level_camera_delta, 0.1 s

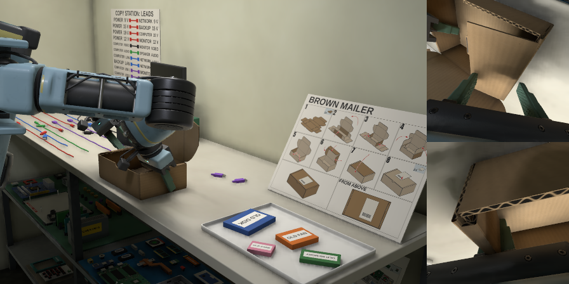R -119 475 1273, 34 90 28, -64 0 77, 9. L -260 405 1433, 63 77 -4, -55 49 68, 74. Base. Camera 495, 0 26 96, 100 -1 0

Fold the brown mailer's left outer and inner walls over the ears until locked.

R500502501501500499491 L503519497511500509490 B500500500
